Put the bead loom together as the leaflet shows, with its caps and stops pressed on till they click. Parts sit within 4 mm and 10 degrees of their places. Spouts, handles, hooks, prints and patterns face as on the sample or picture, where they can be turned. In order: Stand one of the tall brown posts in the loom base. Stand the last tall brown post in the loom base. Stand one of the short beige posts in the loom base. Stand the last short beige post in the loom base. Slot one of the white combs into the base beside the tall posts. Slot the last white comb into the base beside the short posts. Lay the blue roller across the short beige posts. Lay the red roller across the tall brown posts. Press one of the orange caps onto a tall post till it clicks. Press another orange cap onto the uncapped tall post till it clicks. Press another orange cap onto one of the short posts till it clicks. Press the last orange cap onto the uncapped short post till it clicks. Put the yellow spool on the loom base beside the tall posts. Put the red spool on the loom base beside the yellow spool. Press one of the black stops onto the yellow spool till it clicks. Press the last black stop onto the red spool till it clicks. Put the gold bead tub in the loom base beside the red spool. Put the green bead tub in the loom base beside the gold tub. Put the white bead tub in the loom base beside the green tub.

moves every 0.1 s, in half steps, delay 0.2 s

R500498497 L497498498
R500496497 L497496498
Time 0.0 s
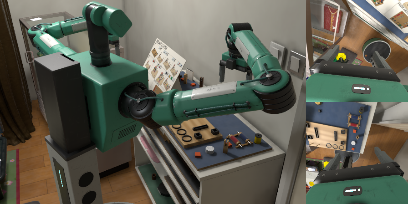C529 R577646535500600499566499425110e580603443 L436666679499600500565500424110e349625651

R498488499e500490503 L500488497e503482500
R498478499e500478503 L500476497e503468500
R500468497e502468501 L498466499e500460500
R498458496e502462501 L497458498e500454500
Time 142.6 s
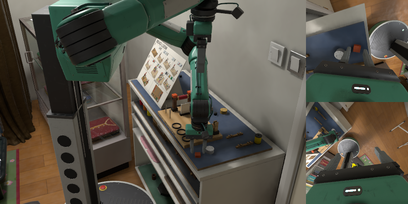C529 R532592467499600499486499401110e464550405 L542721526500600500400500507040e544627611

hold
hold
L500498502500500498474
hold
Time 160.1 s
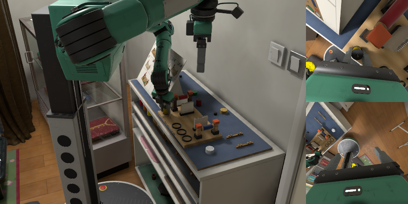C529 R532592467499600499486499401110e464549405 L511718610514598516577500436030e510630687

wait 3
L498500502500498500510
hold
hold
L500498500
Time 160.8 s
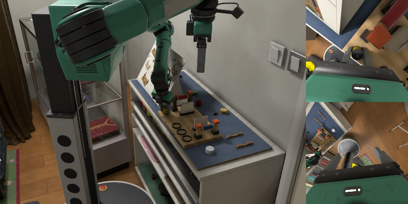C529 R532592467499600499486499401110e464549405 L511718610513598516578500437040e510630687

L500492500
L498476500
L498462500
L498454500
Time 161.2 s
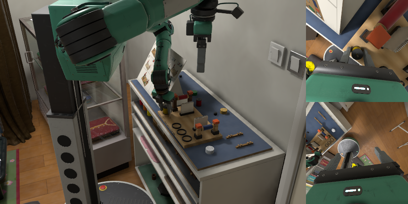C529 R532592467499600499486499401110e464549405 L511717610514598516578500437040e510630687

L502450498500502502506
L511448493e516476502
L524446484500502504500e525476494
L541440474497504508500e531472489
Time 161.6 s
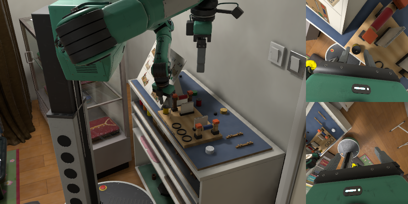C529 R532592467499600499486499401110e464549405 L511707609513598516577500437046e510627689

L553432471497506510500e535466487
L562432478497508510500e533460491
L567438491495510510500
L571446509495512510500
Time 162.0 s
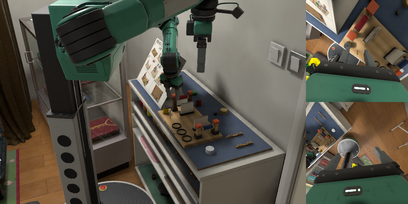C529 R532592467499600499486499401110e464549405 L521693604508599514575504433046e516620688

L573458529495514510500
L572470547493516509500
L572480559491518509500
L567492569491522511500
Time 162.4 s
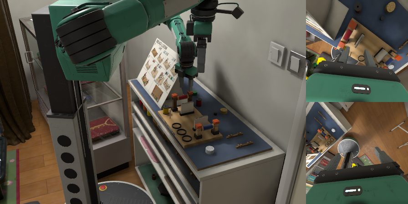C529 R532592467499600499486499401110e464549405 L538682607501600510567506426046e518610690

L557504572491524511500
L543520569491524511500e478484520
L530538563491524513500e485494513
L518556560488524515500e487506507
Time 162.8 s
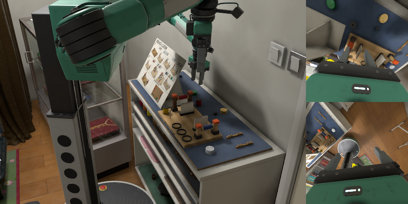C529 R532592467499600499486499401110e464549405 L551682620494600504555506417046e511604698

L511570553486522515500e494512501
L506576539487514509500e498522496
L502574524491508505500
L499558512496504502500
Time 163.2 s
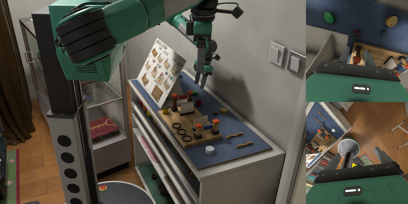C529 R532592467499600499486499401110e464549405 L556696634482598496538503408046e508604700

L498540504
L498528500
L498520498500500500500
L500510500
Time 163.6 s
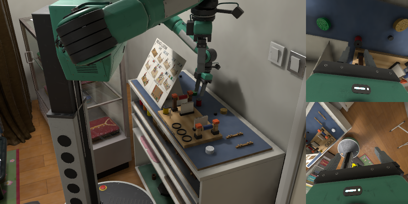C529 R532592467499600499486499401110e464550405 L557708637480598493536500407046e508609699

hold
hold
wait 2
L498512498
L498528498
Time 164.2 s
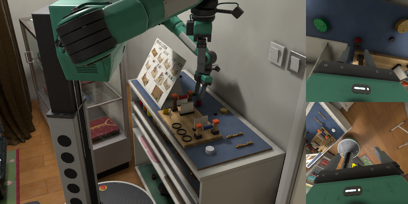C529 R532592467499600499486499401110e464550405 L557710637480598493536500407046e509611698

L496540498500500498500
L498544500
L498538500
L498528500
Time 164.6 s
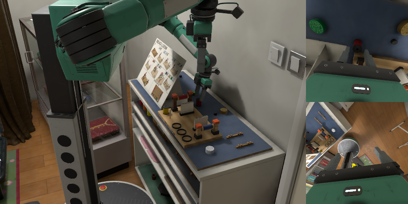C529 R532592467499600499486499401110e464550405 L557716636481598493536500407046e510613696

L498514500
L498504500
hold
L498498500500500500474
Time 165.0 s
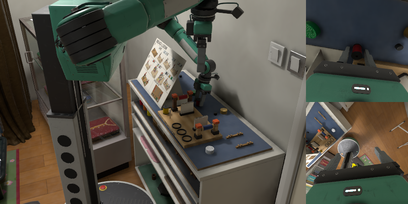C529 R532592467499600499486499401110e464550405 L557722636481598493536500407046e511617694

hold
hold
hold
hold
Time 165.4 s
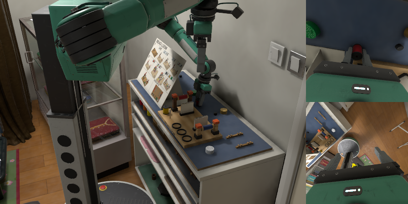C529 R532592467499600499486499401110e464550405 L557723636481598493536500407030e511617694

hold
L498478500e504486502
L498456498500502500500
L499432490500504500500
L500416478500508500500
L501408466498516500500
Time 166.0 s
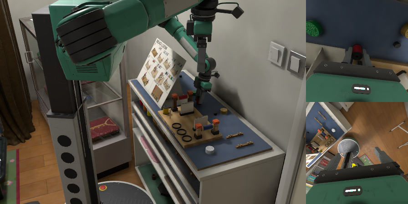C529 R532592467499600499486499401110e464549405 L557718636481598493535500406030e511614695

L499410452498522500500
L489420445500526498500
L478434440500528496500e526484484
L460452436502532498500e528492481
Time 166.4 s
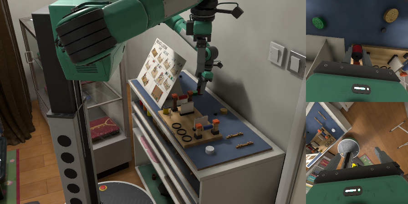C529 R532592467499600499486499401110e464549405 L557699629481598494525499403030e511608697

L444468436502534498500e528500477
L430486439502532500500
L420498440502530500500
L413510447502530502500
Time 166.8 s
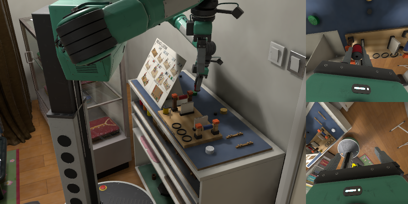C529 R532592467499600499486499401110e464550405 L549688615483598500501500400030e516606694

L410516453500530504500
L410522459500530504500
L413524465500530502500e517530470
L432526475500524502500e515524473
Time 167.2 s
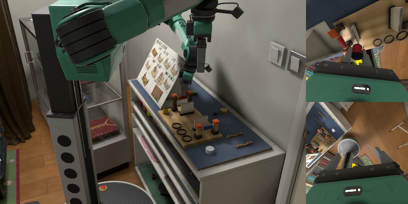C529 R532592467499600499486499401110e464549405 L530690603482598505477501403030e520611688

L453526483498516502500
L475526491498508502500
L490526499
L498526502
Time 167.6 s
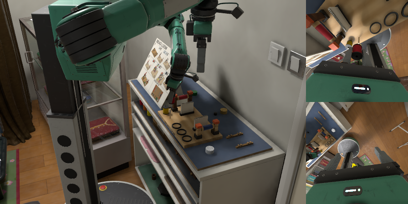C529 R532592467499600499486499401110e464549405 L516695597482598508460500408030e523617683

L498522502
L498512502
hold
L500500500
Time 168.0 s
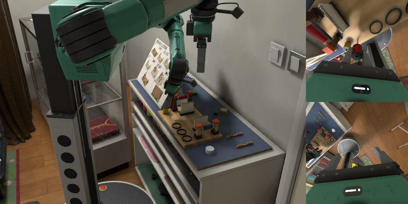C529 R532592467499600499486499401110e464549405 L514701597482598508459500409030e523620682

hold
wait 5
L498500502
L498504502
L498508502
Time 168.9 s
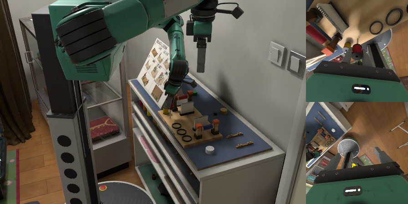C529 R532592467499600499486499401110e464549405 L515702597482598508459500409030e522620682

L498510500
L498508500
L498508502
L498510502
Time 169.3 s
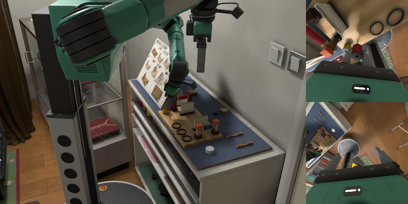C529 R532592467499600499486499401110e464549405 L515704597482598508459500409030e522621681

L498510502
L498508502
L498508500
L498510500
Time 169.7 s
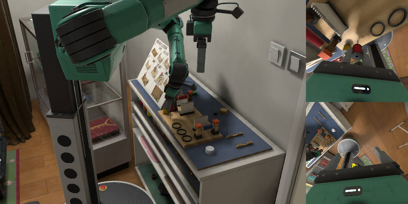C529 R532592467499600499486499401110e464549405 L515706597482598508459500409030e522622681

L498510502
L498508502
L498508500
L498508500
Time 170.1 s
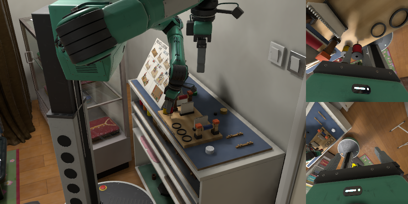C529 R532592467499600499486499401110e464549405 L515708597482598508459500409030e522623681

L498508502
L500510502
L500510502
L498508500
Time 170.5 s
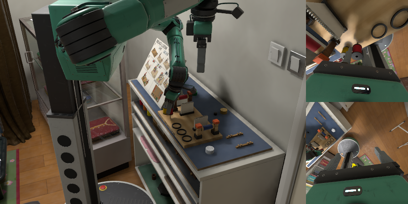C529 R532592467499600499486499401110e464549405 L515711597482598508459500409030e522624680

L498508500
L498510500
L498510502
L498508502
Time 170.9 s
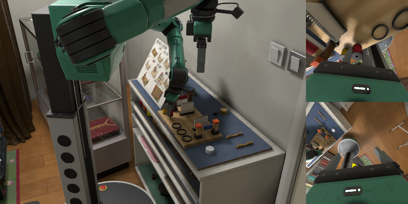C529 R532592467499600499486499401110e464549405 L515713597482598508459500409030e521625680

L498508500e507500493
L498508500
L500508502
L500510502
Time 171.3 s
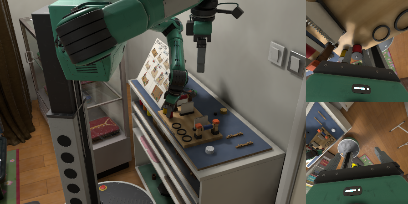C529 R532592467499600499486499401110e464549405 L514715597482598508459500409030e522626679

L498510500
L498506500
L498502502
hold
